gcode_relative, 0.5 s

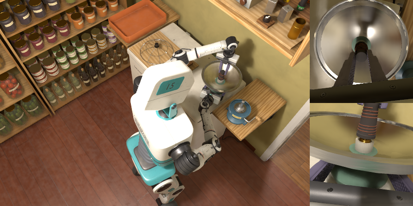R 605 233 29, 82 53 -21, 54 -84 1, 110. L 617 240 151, -1 -1 -100, 55 -83 0, 29. Base. Camera -261 -577 1582, 22 48 -85, 89 -45 -2

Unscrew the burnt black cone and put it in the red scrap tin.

T1 G91 G1 X0.0 Y0.0 Z0.0 A0.0 B0.0 C0.0 S110.0
T2 G91 G1 X0.0 Y0.0 Z1.8 A0.3 B-0.1 C61.5 S0.0
